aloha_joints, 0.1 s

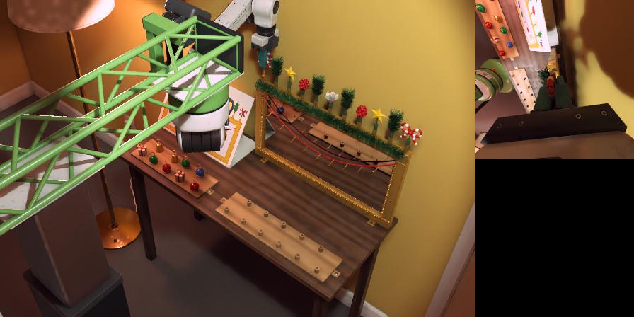R joints -46 82 67 36 -67 -97 103, 940 282 439, 0 0 -100, 100 0 0, 12. Torso joints 595. Base. Camera -389 -743 1545, 55 48 -69, 65 -76 0
[-0.801, 1.433, 1.175, 0.636, -1.169, -1.686, 1.790, 0.12, 0.595, 0.000, 0.000, 0.000]

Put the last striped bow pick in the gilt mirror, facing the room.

[-0.803, 1.414, 1.177, 0.639, -1.160, -1.671, 1.789, 0.00, 0.595, 0.000, 0.000, 0.000]
